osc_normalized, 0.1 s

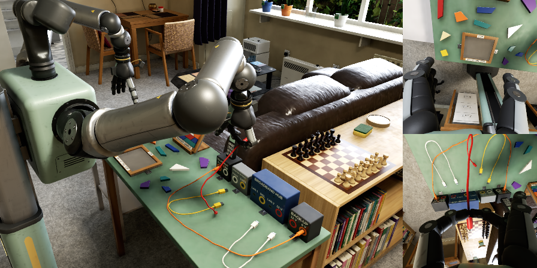R 478 -352 325, 17 10 -98, 6 99 11, 0, tips 0 -11 129, 23 86 142, 0 6 131, -23 78 145. L 413 254 300, 0 0 -100, 0 -100 0, 126, tips 0 76 145, 23 -74 147, 0 -74 147, -23 -74 147. Base. Camera -177 -974 857, 55 68 -49, 78 -63 0

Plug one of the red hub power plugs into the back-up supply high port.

[-0.018, -0.051, -0.126, 0.000, 0.079, 0.014, 1.00, 0.000, 0.000, 0.000, 0.000, 0.000, 0.000, 0.000, 0.000, 0.000, 0.000, 0.000, 0.000, 0.000, 0.000, 0.000, 0.000, 0.000, 0.000, -1.00, 0.000, 0.000, 0.000, 0.000, 0.000, 0.000, 0.000, 0.000, 0.000, 0.000, 0.000, 0.000, 0.000, 0.000, 0.000]
